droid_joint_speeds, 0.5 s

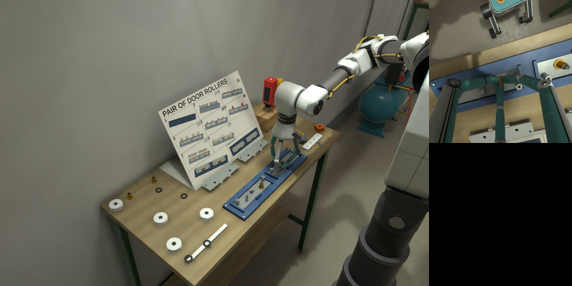R joints 58 55 -93 132 57 -82 43, 383 -175 31, 0 0 -100, 79 61 0, 7, tips 0 -9 199, 9 5 199, -9 4 199. Torso joints 483. Base. Camera 57 681 801, 47 -65 -60, -82 -58 -1

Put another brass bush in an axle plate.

[0.00, 0.00, 0.00, 0.00, 0.00, 0.00, 0.00, 0.92, 0.000, -0.020, 0.005, 0.025, 0.015, 0.007, -0.026, 0.016, 0.008, 0.000, 0.000, 0.000, 0.000]
